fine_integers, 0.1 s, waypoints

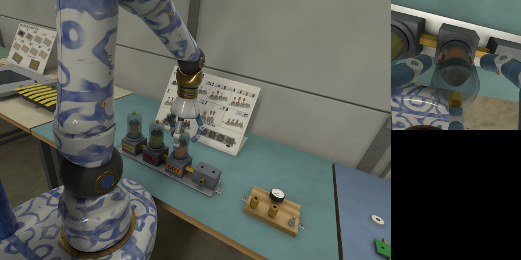R 376 -18 141, 0 0 -100, -28 -96 0, 62, tips 0 -39 147, 34 19 146, -34 19 146. Base. Camera -152 -301 510, 80 36 -48, 47 -87 13
37571,-1822,14070,-31084,4479,-23,6173,0,-3879,14675,3373,1946,14647,-3383,1914,14642,0,0,0

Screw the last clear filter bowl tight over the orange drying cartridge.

37638,-1740,14145,-31282,-2754,-19,6185,0,-3941,14668,3381,1953,14640,-3414,1943,14635,2,-20,0
